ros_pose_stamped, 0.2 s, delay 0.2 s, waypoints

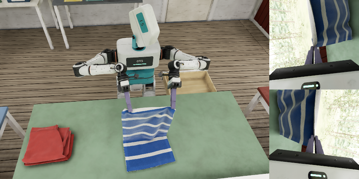R 613 -117 1172, 84 14 -52, 52 -1 85, 6. L 616 138 1173, 85 -15 -51, -52 1 -86, 4. Base. Camera 1282 -177 2125, -65 8 -75, 11 99 1
right_pose: {position: {x: 0.6125, y: -0.1175, z: 1.1724}, orientation: {x: 0.596, y: 0.636, z: 0.388, w: 0.301}}
right_gripper: {position: 0.0061}
left_pose: {position: {x: 0.6158, y: 0.1381, z: 1.1730}, orientation: {x: -0.585, y: 0.643, z: -0.392, w: 0.301}}
left_gripper: {position: 0.0042}
base: {forward: 0.0000, left: 0.0000, turn_left: 0.000}

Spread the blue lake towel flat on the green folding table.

right_pose: {position: {x: 0.5941, y: -0.1187, z: 1.1541}, orientation: {x: 0.609, y: 0.641, z: 0.369, w: 0.286}}
right_gripper: {position: 0.0071}
left_pose: {position: {x: 0.5975, y: 0.1397, z: 1.1551}, orientation: {x: -0.599, y: 0.650, z: -0.374, w: 0.282}}
left_gripper: {position: 0.0000}
base: {forward: -0.0001, left: 0.0000, turn_left: 0.000}
